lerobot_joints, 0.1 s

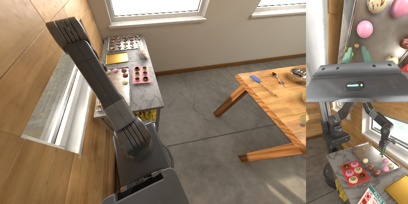R joints -16 59 62 0 59 7, 680 114 55, 0 0 -100, 16 -99 0, 30. Torso joints 462. Base. Camera -101 -26 692, 52 -21 -83, -37 -93 0
{"j1.pos": -16.3, "j2.pos": 58.9, "j3.pos": 62.2, "j4.pos": 0.2, "j5.pos": 58.7, "j6.pos": 7.3, "grip.pos": 27, "t1.pos": 462.3, "forward.pos": 0.0, "left.pos": 0.0, "turn_left.pos": 0.0}

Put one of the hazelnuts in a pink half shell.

{"j1.pos": -16.3, "j2.pos": 60.2, "j3.pos": 62.3, "j4.pos": 0.2, "j5.pos": 57.2, "j6.pos": 7.2, "grip.pos": 27, "t1.pos": 462.3, "forward.pos": -0.1, "left.pos": -0.1, "turn_left.pos": 0.0}
